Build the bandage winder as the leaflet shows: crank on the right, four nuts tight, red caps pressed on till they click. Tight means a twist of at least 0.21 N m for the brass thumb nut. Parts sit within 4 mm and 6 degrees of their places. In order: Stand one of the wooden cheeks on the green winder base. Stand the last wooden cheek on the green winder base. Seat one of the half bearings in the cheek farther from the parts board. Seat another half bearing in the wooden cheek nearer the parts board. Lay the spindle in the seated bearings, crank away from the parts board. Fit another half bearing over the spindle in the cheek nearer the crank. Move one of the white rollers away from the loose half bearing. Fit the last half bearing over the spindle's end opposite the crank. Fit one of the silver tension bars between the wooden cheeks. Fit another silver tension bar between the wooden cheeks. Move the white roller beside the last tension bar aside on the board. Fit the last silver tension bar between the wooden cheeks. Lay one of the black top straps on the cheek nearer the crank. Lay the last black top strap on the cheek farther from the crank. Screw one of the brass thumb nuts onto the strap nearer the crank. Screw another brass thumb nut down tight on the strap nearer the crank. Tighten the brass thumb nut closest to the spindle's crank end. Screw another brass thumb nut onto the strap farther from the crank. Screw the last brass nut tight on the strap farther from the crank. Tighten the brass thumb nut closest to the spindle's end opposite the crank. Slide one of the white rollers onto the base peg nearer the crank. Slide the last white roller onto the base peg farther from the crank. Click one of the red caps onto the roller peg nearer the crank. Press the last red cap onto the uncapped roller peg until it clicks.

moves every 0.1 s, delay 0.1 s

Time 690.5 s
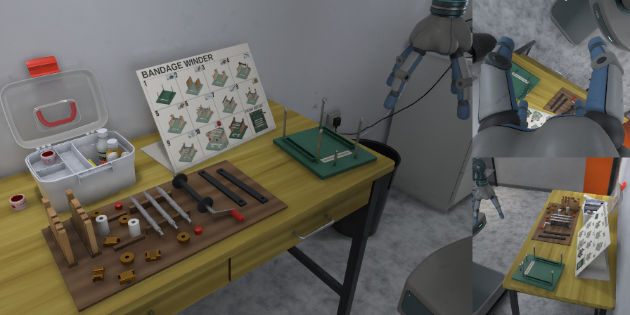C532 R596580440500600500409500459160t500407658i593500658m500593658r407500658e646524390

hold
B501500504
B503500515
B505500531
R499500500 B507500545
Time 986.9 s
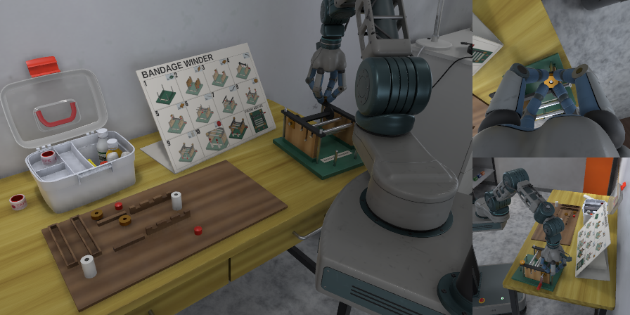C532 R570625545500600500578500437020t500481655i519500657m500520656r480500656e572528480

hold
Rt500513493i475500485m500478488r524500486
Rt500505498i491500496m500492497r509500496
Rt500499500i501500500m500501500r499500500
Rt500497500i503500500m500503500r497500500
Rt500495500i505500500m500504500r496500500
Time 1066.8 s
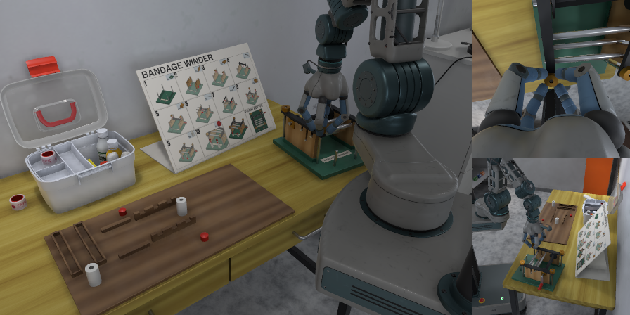C532 R558624490500600500597500474027t500477657i523500657m500523657r477500657e571507442

R500500500500442500500i501500500
R500500500500441500500t500498500i501500500m500502500r498500500
R500501499499441500500i502500500
R500501500499442500500t500499501r498500501
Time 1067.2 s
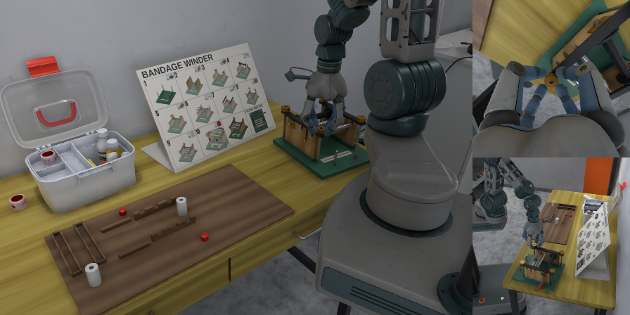C532 R557624490500600500582499557033t500474657i525500657m500526657r474500657e575507442

R500500500500442500500t500499501m500501501
R500500500500442500500
R500500500500442500500
R500500500500441500500e510502502
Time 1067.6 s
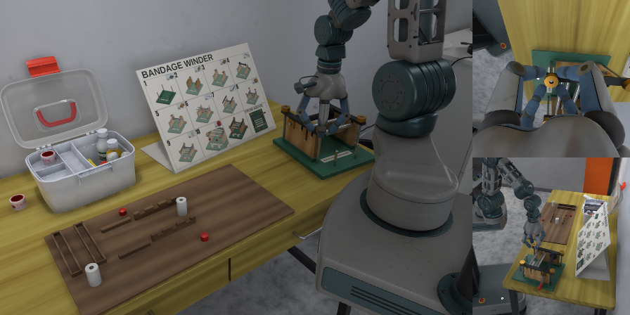C532 R558624490501600500509500600035t500473658i527500657m500527658r473500658e577508443

R500500500500441500500
R501500499500442500500
R499500500500442500500
R499500500500442500500
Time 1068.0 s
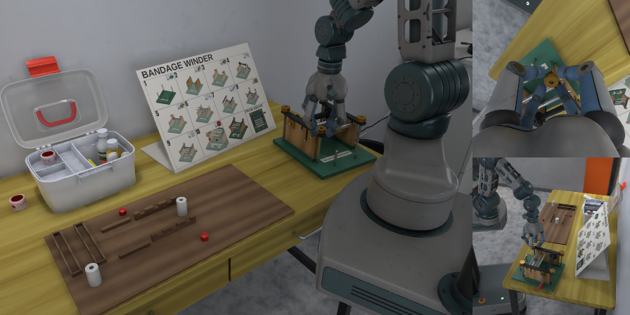C532 R558625490500600501430500571036t500473658i527500657m500527658r473500658e581509444

R501499500500442500500
R500500500500441500500
R500500500500441500500
R500500500500442500500
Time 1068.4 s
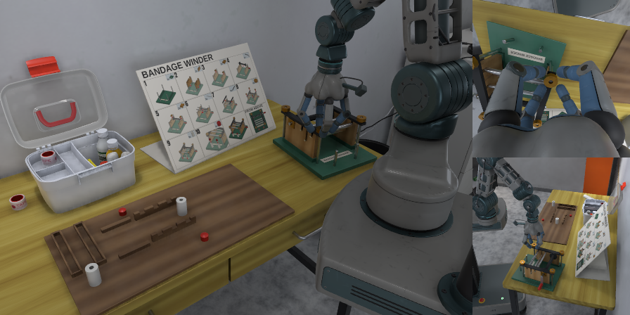C532 R558625490500600500400500491036t500473658i527500657m500527658r473500658e582509444

R500499500500442500500
R500500500500442500500
R500500500500442500500
R500500500500445500500
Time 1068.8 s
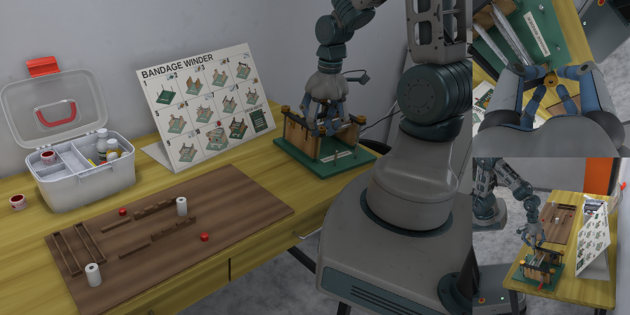C532 R558624490499600500442499418036t500473658i527500657m500527658r473500658e584510444

R500500500501465500500
hold
R500500500500499500500
hold
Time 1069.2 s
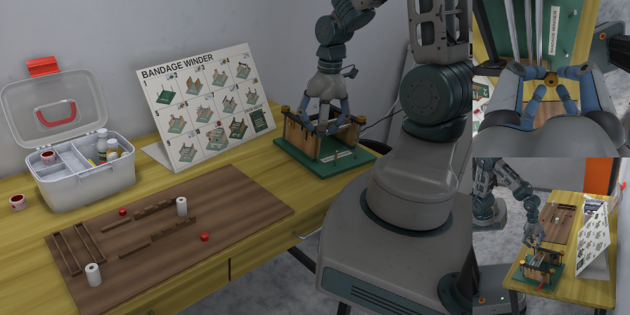C532 R558624490499600500480500402036t500473658i527500657m500527658r473500658e584510444

Rt500505500i496500501m500494500r506500500
hold
Rt500505500
Rt500502499i497500499m500497499r503500499
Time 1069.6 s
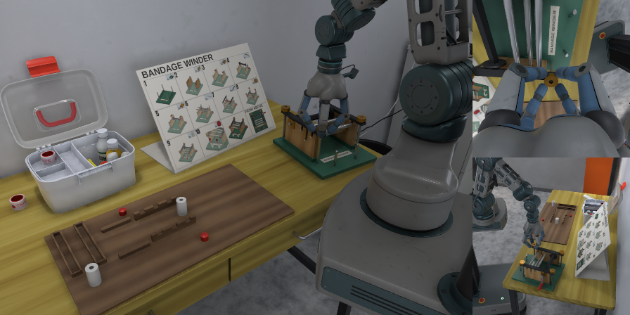C532 R558625490499600500480500402027t500477658i524500658m500523658r477500658e584510444

R500500500500504500500t500505498i493500497m500493497r507500497
R500500500500524500500t500503499i496500498m500495498r505500498e502501499
R500499500500546500500t500504498i496500498m500494497r506500497
R500499500500556500500t500504498i495500498m500493497r506500497
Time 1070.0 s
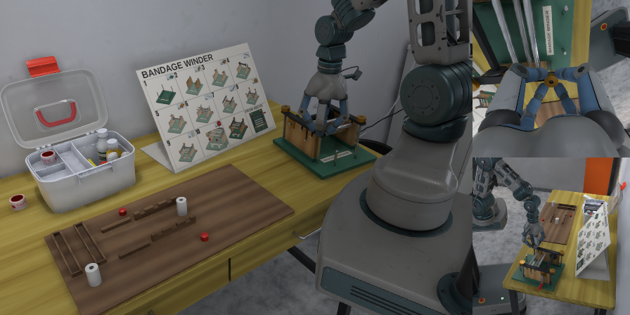C532 R557625490499600500457500410024t500478657i522500657m500521657r479500657e584510444

R500500500500558500500t500505498i494500498r507500497
R500499499500559500500t500506498i492500497m500491496r509500496
R500499499500559500500t500507497i491500496m500489495r510500495
R500500500499559500500
